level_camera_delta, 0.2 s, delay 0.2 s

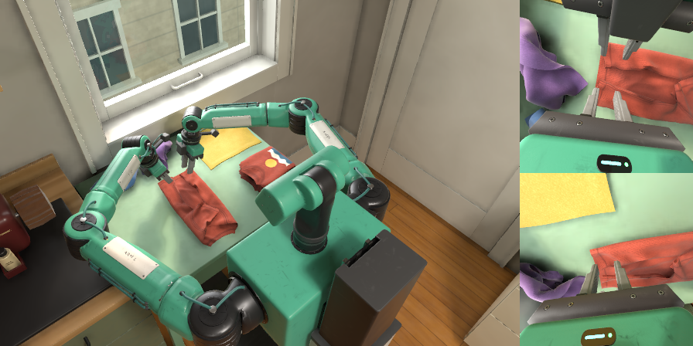R -261 1106 1035, -20 96 -17, 62 -1 -78, 30. L -330 1103 985, 27 94 22, 62 1 -79, 28. Base. Camera 1912, 0 74 67, 100 -1 0

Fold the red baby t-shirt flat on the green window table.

R499513501 L499512501
